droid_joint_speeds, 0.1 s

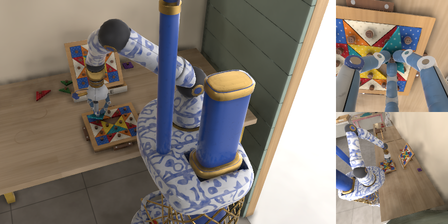R joints -89 46 -50 122 61 41 20, 316 291 69, 0 3 -100, 92 -40 -1, 8, tips 0 -12 146, 9 5 146, -12 7 146. Torso joints 577. Base. Camera -840 502 1107, 68 -31 -67, -39 -92 4

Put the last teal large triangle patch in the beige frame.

[0.02, 0.09, -0.07, 0.37, 0.57, -0.09, -0.04, 1.00, 0.000, 0.000, 0.000, 0.000, 0.000, 0.000, 0.000, 0.000, 0.000, 0.009, 0.000, 0.000, 0.00]
